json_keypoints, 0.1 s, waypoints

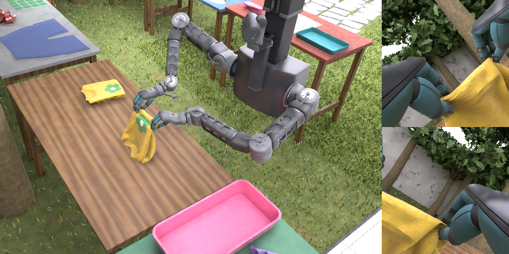R 497 -415 189, 59 -12 -80, 78 -16 60, 1, tips 15 37 125, 22 54 127, 3 53 127, -13 47 121. L 518 -271 184, 52 -45 -72, -55 47 -69, 2, tips 14 -35 125, 21 -52 126, 2 -51 127, -13 -47 122. Base. Camera 1448 777 1335, -58 -51 -63, -69 72 6
{"right": {"points": [425.8, -401.0, 284.4, 488.5, -413.7, 182.3, 504.8, -417.2, 194.8], "thumb": [15.0, 37.2, 124.6], "index": [21.9, 53.6, 126.6], "middle": [3.0, 52.5, 127.0], "ring": [-12.5, 47.0, 121.4]}, "left": {"points": [454.9, -217.0, 271.3, 511.8, -265.6, 176.8, 523.7, -275.9, 191.8], "thumb": [14.5, -34.8, 125.1], "index": [21.5, -52.2, 125.7], "middle": [2.3, -50.9, 126.7], "ring": [-12.7, -47.1, 121.7]}, "base": [0.0, 0.0, 0.000]}

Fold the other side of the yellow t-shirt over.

{"right": {"points": [414.7, -366.0, 276.6, 476.5, -378.4, 174.1, 492.3, -381.8, 185.9], "thumb": [21.4, 79.7, 100.0], "index": [18.8, 25.4, 112.2], "middle": [5.5, 37.2, 118.1], "ring": [-12.5, 46.7, 121.2]}, "left": {"points": [444.5, -183.3, 264.9, 500.6, -230.5, 169.4, 511.8, -240.2, 182.8], "thumb": [21.7, -79.9, 99.6], "index": [18.4, -26.9, 111.9], "middle": [5.8, -34.7, 117.5], "ring": [-12.7, -47.0, 121.7]}}
